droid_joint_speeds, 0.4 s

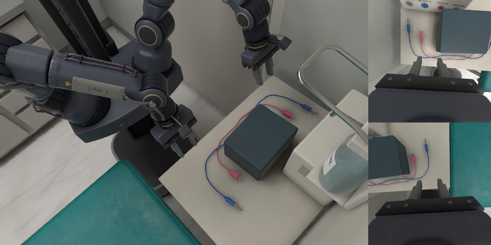R joints -33 36 8 97 -39 51 55, 462 42 1011, 31 4 -95, 14 -99 0, 40. L joints 34 6 13 114 -24 37 -1, 411 379 994, 31 4 -95, 13 -99 0, 40. Torso joints 525. Base. Camera 768 -51 1717, -46 16 -87, 56 81 -15

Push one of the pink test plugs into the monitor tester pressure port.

[-0.19, 0.57, -0.20, -0.27, -0.31, -0.40, 0.31, 0.64, 0.19, 0.39, -0.16, -0.11, -0.07, -0.59, -0.12, 0.64, 0.000, 0.000, 0.000, 0.000]
